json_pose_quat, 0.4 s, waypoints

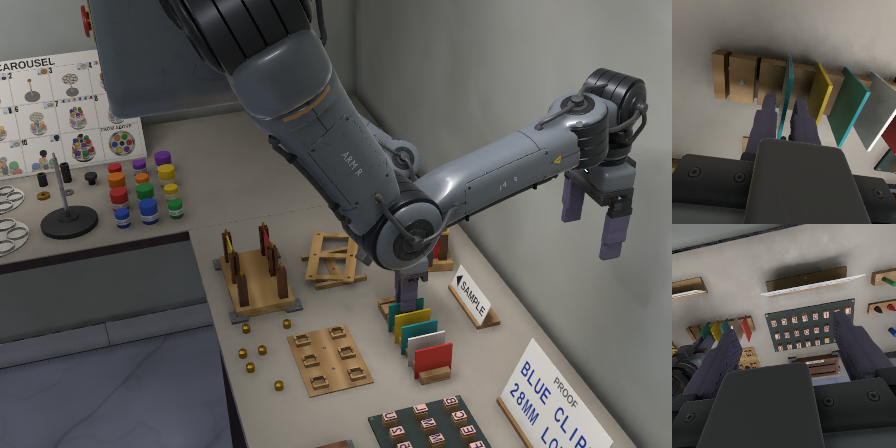R 546 -97 368, 0 0 -100, 0 -100 0, 94. L 376 194 68, 0 0 -100, -1 -100 0, 18. Base. Camera -82 -958 1035, 23 81 -54, 96 -29 -3
{"right": {"position": [0.546, -0.097, 0.368], "rotation": [0.000, -1.000, 0.000, 0.000], "gripper": 0.094}, "left": {"position": [0.376, 0.194, 0.068], "rotation": [0.000, 1.000, -0.006, 0.000], "gripper": 0.018}, "base": [0.000, 0.000, 0.000]}

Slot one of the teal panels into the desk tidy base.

{"left": {"position": [0.377, 0.193, 0.059], "rotation": [0.000, 1.000, -0.007, 0.001]}}
